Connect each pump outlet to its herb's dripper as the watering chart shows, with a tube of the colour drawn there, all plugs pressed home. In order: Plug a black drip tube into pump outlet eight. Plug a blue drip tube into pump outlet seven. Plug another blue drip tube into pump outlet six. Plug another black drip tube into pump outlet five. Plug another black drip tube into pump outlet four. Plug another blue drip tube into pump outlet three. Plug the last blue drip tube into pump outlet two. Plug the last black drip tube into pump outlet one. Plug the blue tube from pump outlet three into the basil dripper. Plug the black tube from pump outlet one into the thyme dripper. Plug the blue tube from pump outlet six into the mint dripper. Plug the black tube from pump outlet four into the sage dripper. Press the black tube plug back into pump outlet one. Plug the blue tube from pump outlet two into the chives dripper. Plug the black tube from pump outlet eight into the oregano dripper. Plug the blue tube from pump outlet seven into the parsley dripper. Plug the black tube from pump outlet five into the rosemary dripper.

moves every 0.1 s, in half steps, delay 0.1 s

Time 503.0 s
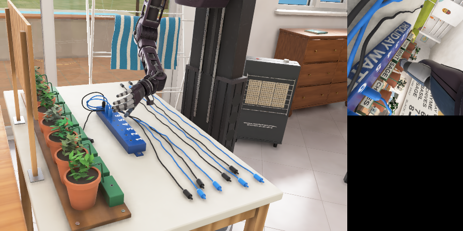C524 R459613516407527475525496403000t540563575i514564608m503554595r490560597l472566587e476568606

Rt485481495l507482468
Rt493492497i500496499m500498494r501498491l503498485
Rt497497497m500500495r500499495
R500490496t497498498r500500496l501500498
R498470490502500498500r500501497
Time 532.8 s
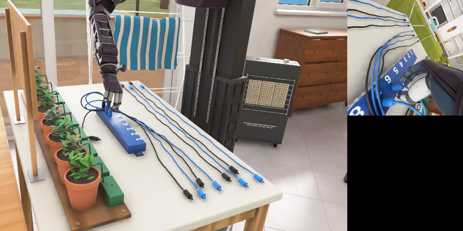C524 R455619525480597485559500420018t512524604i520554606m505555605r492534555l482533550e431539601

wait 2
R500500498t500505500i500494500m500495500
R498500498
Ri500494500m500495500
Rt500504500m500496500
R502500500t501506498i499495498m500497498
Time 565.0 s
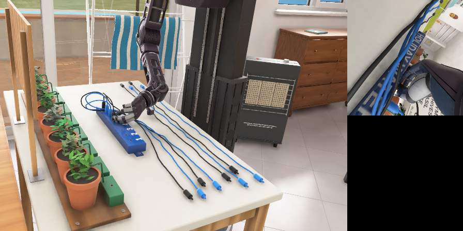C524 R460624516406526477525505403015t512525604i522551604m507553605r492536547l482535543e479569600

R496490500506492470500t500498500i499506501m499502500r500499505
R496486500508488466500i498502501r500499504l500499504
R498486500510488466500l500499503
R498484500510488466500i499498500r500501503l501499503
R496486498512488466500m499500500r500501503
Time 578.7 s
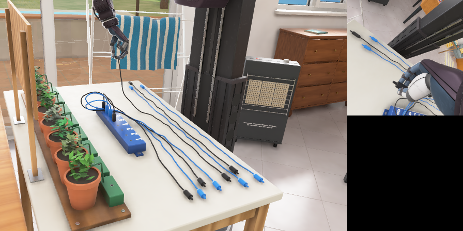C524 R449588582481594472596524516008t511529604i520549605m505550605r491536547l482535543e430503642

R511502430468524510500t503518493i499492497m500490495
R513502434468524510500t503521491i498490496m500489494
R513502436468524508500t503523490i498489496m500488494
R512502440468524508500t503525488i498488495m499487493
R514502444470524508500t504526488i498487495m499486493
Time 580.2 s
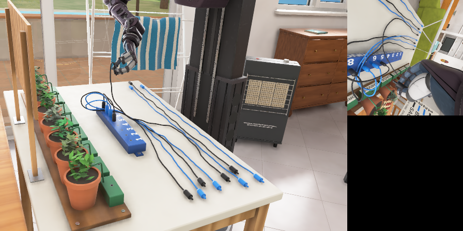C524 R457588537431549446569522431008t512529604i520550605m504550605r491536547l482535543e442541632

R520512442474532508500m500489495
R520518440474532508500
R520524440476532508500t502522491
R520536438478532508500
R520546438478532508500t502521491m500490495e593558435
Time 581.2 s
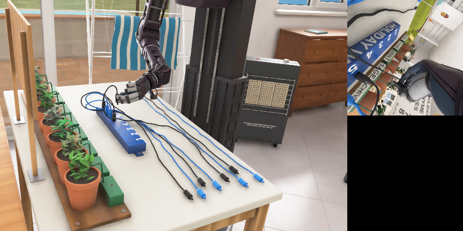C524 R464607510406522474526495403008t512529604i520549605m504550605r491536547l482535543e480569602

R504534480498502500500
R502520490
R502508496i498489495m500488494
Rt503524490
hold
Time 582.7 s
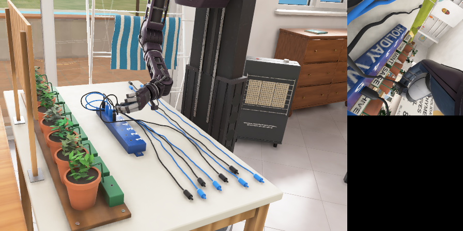C524 R464611508406522475525494403008t512529604i518549605m506550605r491536547l482535543e482570598

Rt504526488i499487495
hold
R502502498t503524489i499488495m498488494
R504510498504500504500
R506520498508500508500t503522491i498490496m498489495
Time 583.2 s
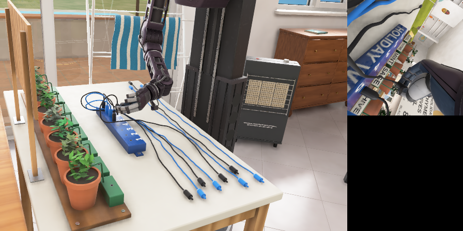C524 R464612508406522475525495403008t512529604i519549605m505550605r491536547l482535543e482570597

R504528498
R502530498m500489495
R500528500t503523490
R502524500
R502518498
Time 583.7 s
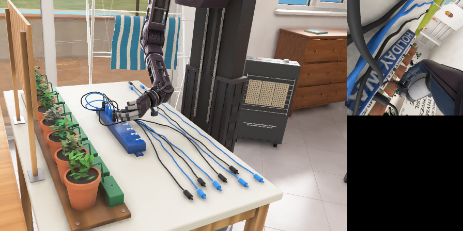C524 R465619508405520475525498403008t512529604i519550605m505550605r491536547l482535543e484570593

R502512498i499488495
hold
hold
hold
Ri498489496
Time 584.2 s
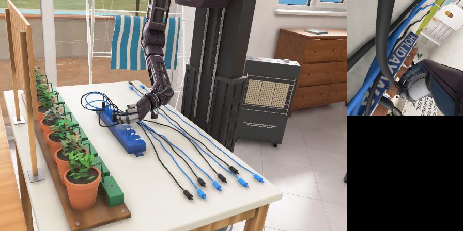C524 R465620508405520475525498403008t512529604i520549605m505550605r491536547l482535543e485570592

hold
hold
R500502500502500502500
R500504500504502502500t502522491i499489496
R502506500
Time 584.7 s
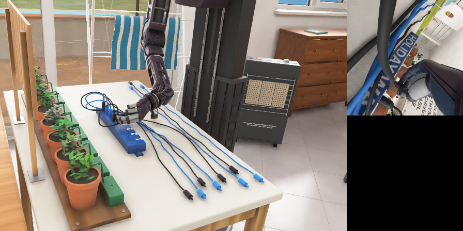C524 R465621508405519476525499403008t512529604i519550605m505550605r491536547l482535543e485570592

R502506500
R502506500
R500506498t502520492i498491496m499490495
hold
Rt502519493i498492497
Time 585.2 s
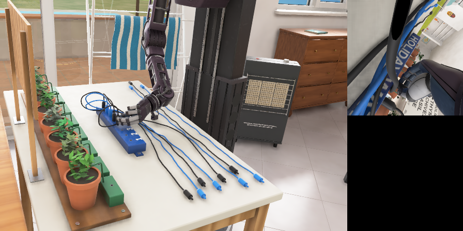C524 R465622508405519477524500403008t512529604i520549605m505550605r491536547l482535543e485570591

Rt503521492i498491497
Rt503523490i498490496m500489494
hold
hold
Rt505534481i498484492m500484491
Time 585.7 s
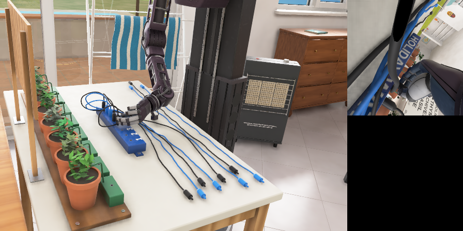C524 R465622508405519477524500403008t512529604i519549605m504550605r491536547l482535543e485570591

R500502500500500498500t507539475i497480490m500480488
R500504500502500496500t507540474i496479490m499479488
R500506500502500496500i495480490
R500506500502500494500m499479487
R500508502502500494500t507538476m498479487
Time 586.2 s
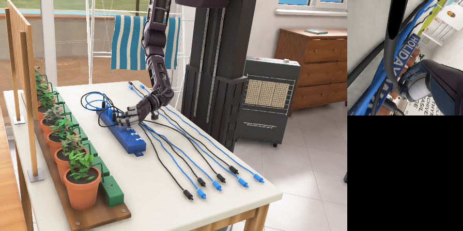C524 R465622508405522477524500403007t511530604i520549605m506550605r491536547l482535543e485570591

R500510502502500494500t507535479i496482491m498480488
R500510502502500496500t507533481i496483492m499481489
Rt507532483m499482490
R500506502502500498500i497484492
Rt508532483
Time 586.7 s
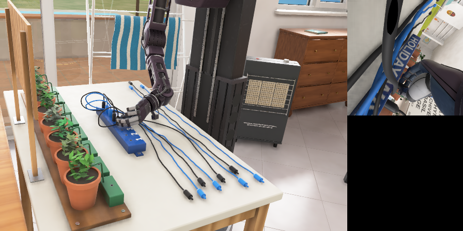C524 R465623508406525477524500403007t510530604i519549605m504550605r491536547l482535543e485570591

hold
Rt509537478i502480491m500481489
Rt510540474i502479489m500480488
hold
Rt508539475i498480490
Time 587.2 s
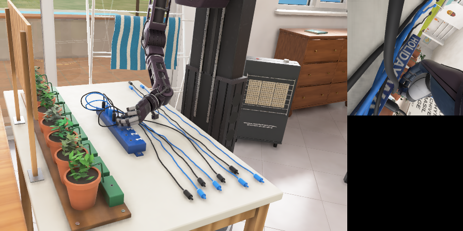C524 R465623508406525477524500403007t511529604i520548604m505549605r491536547l482535543e485570592

Rt508537478i496483492m499481489
Rt508536479i497484493
Rt505523490i498490496m499488494
R496502502t501504499i496499499m501497499
R494498500t500498500i497503501m501501500
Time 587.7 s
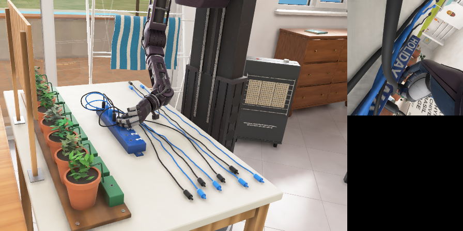C524 R466623508406525476524500403007t510529604i522547604m504550605r491536547l482535543e485570592

R496498500t501497500i498504500m501504500
R498498500502498496500t500497499i499504500m501505499
R498494500504494482500
R498490500508490472500t500498500i499502500m500501500
R498488502510488466500t501498500i500500501r500500501l500500501
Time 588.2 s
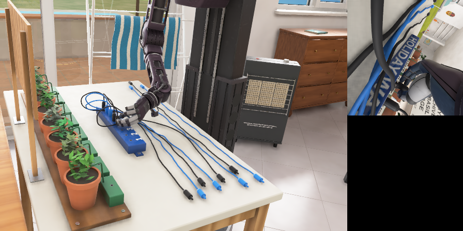C524 R465623508409533475527501404017t510525604i520553604m506555605r491536547l482535543e483570594

R498488502510486466500t501499501i500500501m500500501r500498505l500498504
R496486500510486466500t502499501i501501501r500499504l500499503
R496486498512486466500i500501500
R496486498514486466500t501500500r500500502l501500501
R498490498514488468500l501500501
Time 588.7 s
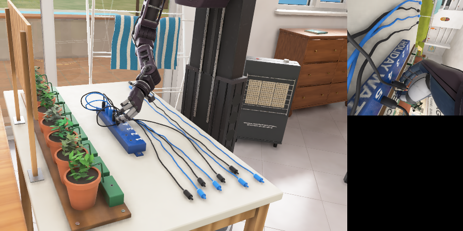C524 R464620508426561470538500407019t512523605i520554605m505555606r491535551l481534546e475568603

R496490498514488468500l500500501
R496490498516488468500r500500502l500500501
R496490500518486466500l500500501
R496492500518486466500l500500501
R496494498518488468500r500500501l500500501
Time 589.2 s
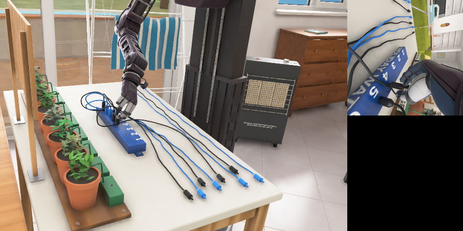C524 R464618508452584473550500413019t512523604i520554605m505555606r491535554l482534548e454559600

R496496498520488468500r500500501l500500501
R496498496520488468500l501500501
R496498498520488470500l501500501
R496500498516490476500r500499501
R498500498512494484500l500500501
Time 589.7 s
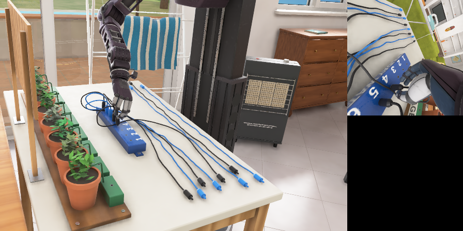C524 R464618508477596483558500419019t512523604i520554605m505555606r491535555l482533549e440548591

hold
hold
Rl500499501
hold
R500498498
R500488500
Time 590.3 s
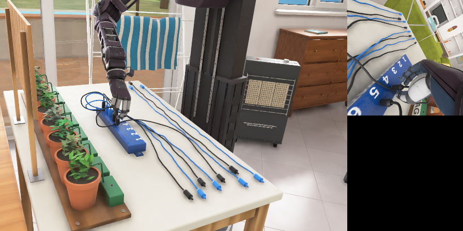C524 R464618508480597486559500419019t512523604i520554605m505555606r491534555l482533550e438547589

R504476500
R522478498
R544492494
R544518494
R524544496
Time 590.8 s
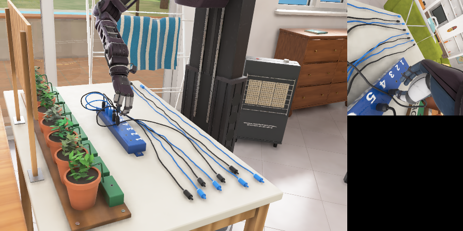C524 R469615508480597486559500419019t512523604i520554605m505555606r491534555l482532551e441549589

R506552498
R502544500
R500530500
R502520500
R500510504i500501500
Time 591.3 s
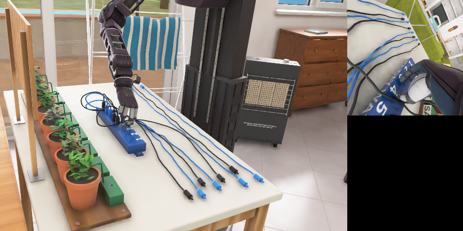C524 R470624508480597486559500419019t512523604i520554605m505555606r491534555l482532551e444551587

R496510512
R492510518i501503501
R492510520i501501501
R492510522
R492510522i501496500
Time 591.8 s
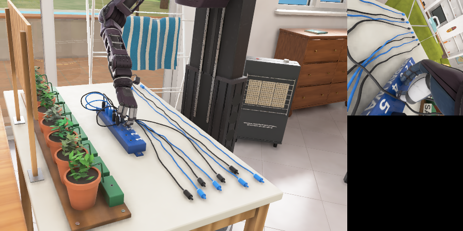C524 R469624509481597484559499419021t512523604i519559605m505555606r491534555l482532551e443551589

R494502518
R496490512i501493500
R498462504e478482506
R498436498i500498500e470472506
R488444488i500501499e474472496
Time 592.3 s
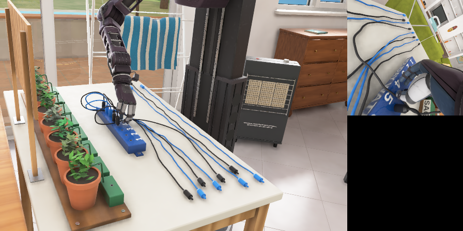C524 R468620512480597485559500419019t512523604i520553606m505555606r491534555l482532551e439548593

R474474474
R476504476
R488522488
R500522498
hold
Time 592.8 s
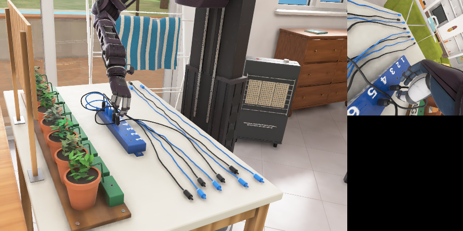C524 R463617508480597486559500419019t512523604i520555605m505555606r491534555l482532551e438546589

hold
hold
hold
hold
hold
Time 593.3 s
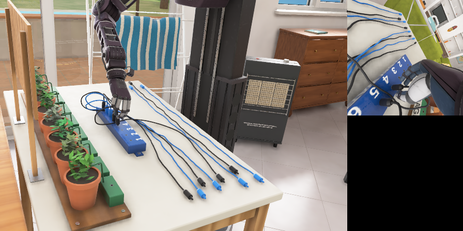C524 R464618508480597486559500419019t512523604i520555605m505555606r491534555l482532551e438546589

Rr501500500
hold
hold
hold
hold
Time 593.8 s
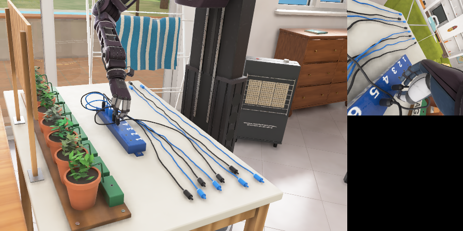C524 R464618508480597486559500419019t512523604i520555605m505555606r492534555l482532551e438546589

R500502498t500505500i499496500m500494499r499500500
R498502498
R498502498i500496500m500494500
Rt500504500i500496500
R504500500t500504499i500499500m500499500l501500499
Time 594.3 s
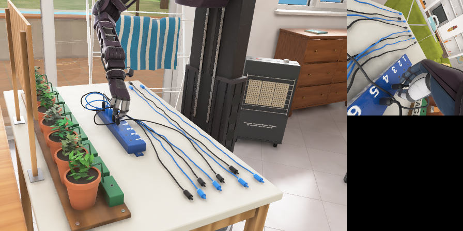C524 R463618508480597486559500419010t513528604i520551605m506549605r491534555l482532551e438546589

Rt501508498i499497499m500497498r500500499
R504502500i499496499m500496498r500500498l501501498
R504506500t501507498
R504508502t501508498i500496499r500501498l500500498
R504512502t501509497i499495498m499495498l500500498
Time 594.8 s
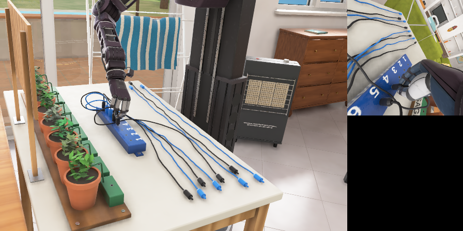C524 R464618508480597485559500419005t513531604i520549605m506548605r491534554l482533549e438546589

R502514504t501510496
R500516504t502512496i499494498m499494498r500500499
R500518502
R502518502t503513495i499493498m500493497r500500499
R504516500t503515495l500501499
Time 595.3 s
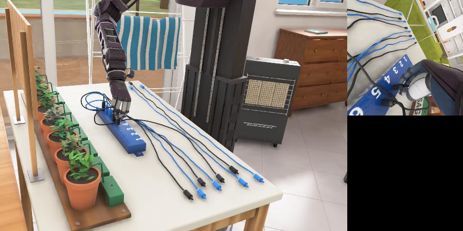C524 R464619509480597485559500419004t511532603i520549605m504547605r492534552l482533547e439547589

R502512498t503515494i498492497m500492496r500500499
Rt503516494m500491496
R498508502t504517493i498491496m500491495r500500499
Rt504518493m500490495r500501499l500500499
Rt504519492i498490496m500489494r500501498
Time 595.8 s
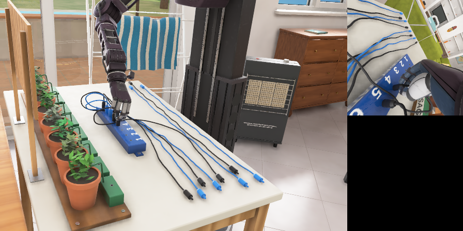C524 R464620508480597485559500419003t511533603i520549605m505548605r492535551l482534546e439547588

Rt504520491i498489496
Rt504521491m499488494l501500499
Rt504522489i498488495m499488493r500500499
R502508502t504519491i498490496m499489494
R502504500t503508497i498496499m500496497r500499502l500500501
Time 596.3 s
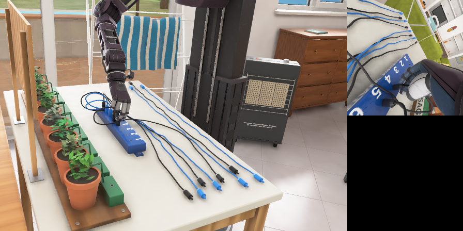C524 R464620508480597485559500419003t511533603i521548605m505548606r492535549l482534544e439547588

R502502500t501495501i500503500m500504499r500498503l500499503
R500500498t501491502i500506501m500507500r500499505
R508492504t501490501i500506500m500507500r500499505l501498503
R520482512i499505500r500500505
R532468528502496500500t500497500i499502500l500500501
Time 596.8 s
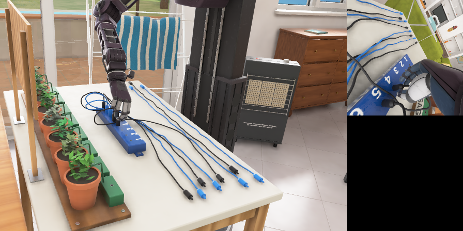C524 R465619509480597486559500419018t512525604i520554605m505555605r492533554l482532548e439547589

R538450542506490498500i499500500r500500501l500500501
R532436558510484498500t500501500i500499500m500499500
R515428574512478496500l500500501
R499442588516472496500
R491464600518466494500l500501501
